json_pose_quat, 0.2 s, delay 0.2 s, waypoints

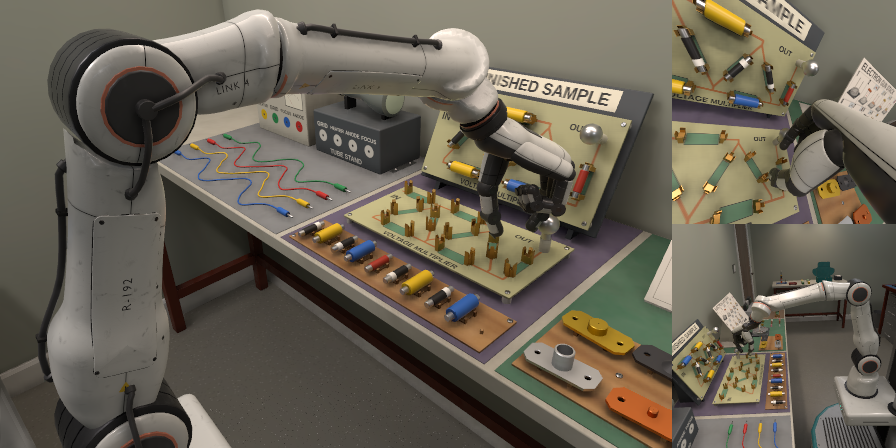R 683 -53 61, 0 -1 -100, 87 -50 0, 24, tips 21 32 176, 22 92 177, 9 62 105, -14 57 93, -30 56 85. Base. Camera 29 -461 483, 51 71 -49, 79 -61 -5
{"arm": {"position": [0.683, -0.053, 0.061], "rotation": [0.004, 0.865, 0.501, -0.002], "gripper": 0.024, "thumb": [0.021, 0.032, 0.176], "index": [0.022, 0.092, 0.177], "middle": [0.009, 0.062, 0.105], "ring": [-0.014, 0.057, 0.093], "little": [-0.030, 0.056, 0.085]}, "base": [0.000, 0.000, 0.000]}

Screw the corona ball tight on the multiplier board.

{"arm": {"position": [0.712, -0.042, 0.060], "rotation": [0.004, 0.861, 0.508, -0.005], "gripper": 0.030, "index": [0.021, 0.105, 0.179], "middle": [0.009, 0.062, 0.106], "ring": [-0.014, 0.056, 0.093]}}
